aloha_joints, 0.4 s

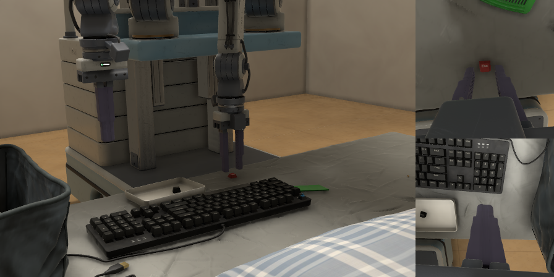R joints 38 48 89 0 42 -34, 669 -486 190, 0 0 -100, -8 -100 0, 0. L joints -50 63 107 -2 10 49, 539 -119 29, 1 0 -100, -6 -100 0, 29. Torso joints 333. Camera 1531 -820 405, -82 52 -24, 54 84 -3
[-0.870, 1.094, 1.860, -0.041, 0.177, 0.850, 0.36, 0.661, 0.843, 1.561, 0.006, 0.736, -0.588, 0.00, 0.333]

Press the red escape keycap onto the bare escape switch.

[-0.869, 1.153, 1.823, -0.046, 0.157, 0.859, 0.32, 0.661, 0.843, 1.561, 0.006, 0.736, -0.588, 0.01, 0.333]
